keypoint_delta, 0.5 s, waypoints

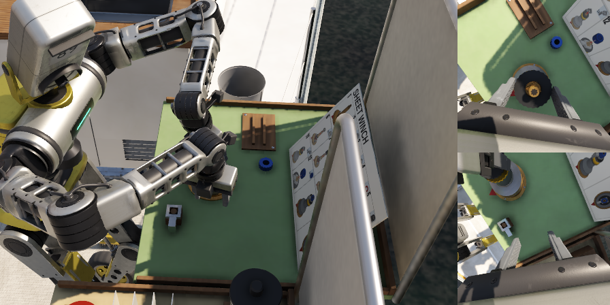R -6 1001 770, 6 98 17, 95 0 -30, 56. L -8 1051 963, 25 94 23, 68 0 -74, 73. Base. Camera 1184, 2 74 67, 100 -3 0

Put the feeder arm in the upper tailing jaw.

L500497500512500488488500513 B500500500
